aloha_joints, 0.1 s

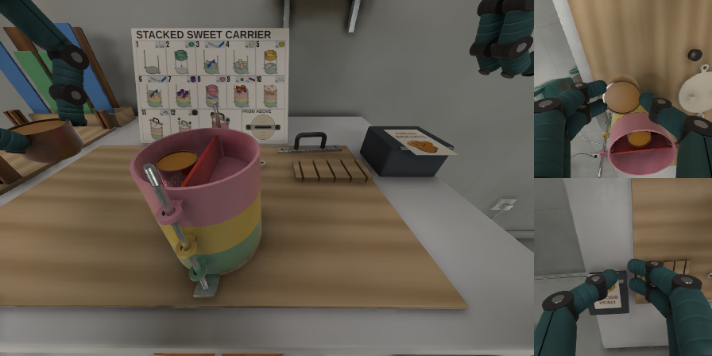R joints 97 78 -77 115 105 -88 -31, 404 -248 224, 1 0 -100, 3 100 0, 10, tips 0 -14 145, 12 13 146, -12 14 147. L joints 81 71 -61 128 -83 92 60, 348 200 181, 0 0 -100, 97 -25 0, 34, tips 0 26 145, 12 -25 147, -12 -24 147. Torso joints 485. Base. Head 0 37. Camera 195 0 235, 80 0 -60, 0 -100 0
[1.415, 1.246, -1.056, 2.234, -1.448, 1.609, 1.049, 0.27, 0.000, 0.026, 0.145, 0.012, -0.025, 0.147, -0.012, -0.024, 0.147, 1.698, 1.368, -1.338, 2.007, 1.828, -1.529, -0.540, 0.08, 0.000, -0.014, 0.145, 0.012, 0.013, 0.146, -0.012, 0.014, 0.147, 0.485, 0.000, 0.000, 0.000, -0.001, 0.649]

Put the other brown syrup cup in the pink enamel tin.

[1.524, 1.070, -1.072, 2.173, -1.418, 1.655, 1.185, 0.15, 0.000, 0.011, 0.140, 0.012, -0.013, 0.143, -0.012, -0.012, 0.143, 1.699, 1.370, -1.337, 2.007, 1.829, -1.529, -0.540, 0.08, 0.000, -0.014, 0.145, 0.012, 0.013, 0.147, -0.012, 0.013, 0.147, 0.484, 0.000, 0.000, 0.000, -0.001, 0.649]
